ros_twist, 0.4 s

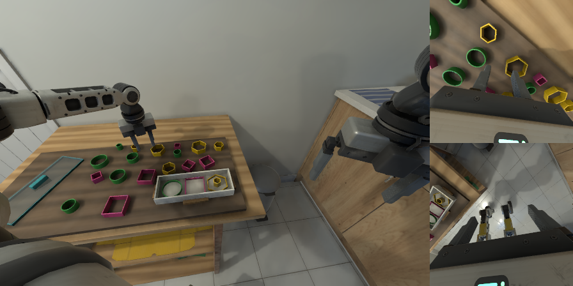R 378 -129 1039, 0 0 -100, 0 -100 0, 110. L 435 470 875, -1 -1 -100, 80 -60 0, 44. Base. Camera 117 34 1291, 69 30 -66, 40 -92 0

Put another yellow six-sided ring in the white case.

right_twist: {linear: {x: 0.000, y: 0.000, z: 0.000}, angular: {x: 0.00, y: 0.00, z: 0.00}}
right_gripper: {position: 0.110}
left_twist: {linear: {x: 0.012, y: 0.164, z: -0.013}, angular: {x: 0.01, y: 0.00, z: 0.19}}
left_gripper: {position: 0.044}
cmd_vel: {linear: {x: 0.000, y: 0.000}, angular: {z: 0.000}}
